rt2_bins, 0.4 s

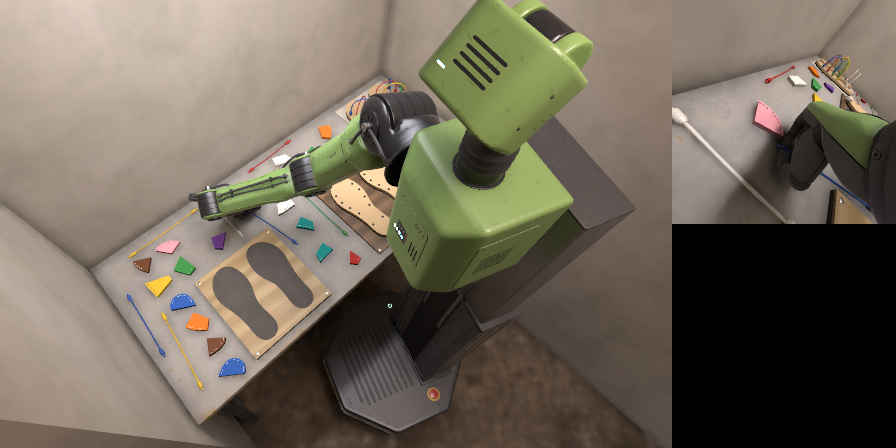R 338 -482 -5, -2 1 -100, -83 -55 1, 0, tips 18 35 106, 19 56 107, 6 43 67, -10 40 59. Base. Camera 353 234 1105, -20 -45 -87, -92 38 1

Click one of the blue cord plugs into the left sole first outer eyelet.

0 128 128 132 128 128 128 254 128 128 128 128 128 128 128 129 127 128 129 127 128 128 128
